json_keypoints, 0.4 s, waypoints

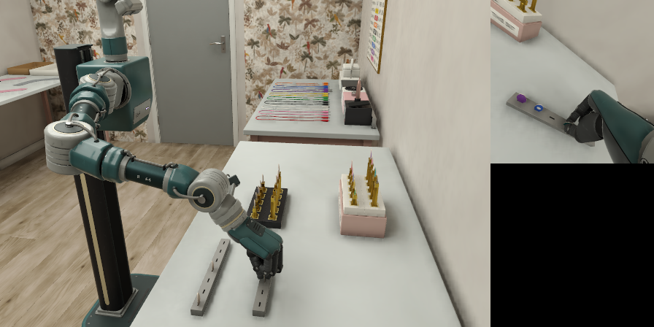R 594 -525 35, 3 0 -100, 100 -9 3, 0, tips 15 38 125, 17 52 126, 6 43 74, -10 40 66, -21 39 59. Base. Camera 685 -1215 579, -17 91 -39, 98 17 -2
{"arm": {"points": [591.2, -524.5, 154.8, 584.5, -523.9, 34.6, 604.4, -525.8, 35.1], "thumb": [14.7, 38.1, 125.0], "index": [16.7, 52.0, 125.8], "middle": [5.8, 43.3, 73.7], "ring": [-9.5, 40.0, 65.5], "little": [-21.3, 39.2, 59.2]}, "base": [0.0, 0.0, 0.000]}

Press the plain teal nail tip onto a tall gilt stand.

{"arm": {"points": [591.8, -522.0, 166.2, 585.0, -521.5, 46.0, 604.9, -523.4, 46.5], "thumb": [14.9, 41.9, 124.1], "index": [17.0, 50.3, 125.8], "middle": [6.8, 43.3, 70.7], "ring": [-9.5, 41.0, 62.4], "little": [-21.3, 39.2, 57.3]}, "base": [-0.1, 0.2, 0.000]}
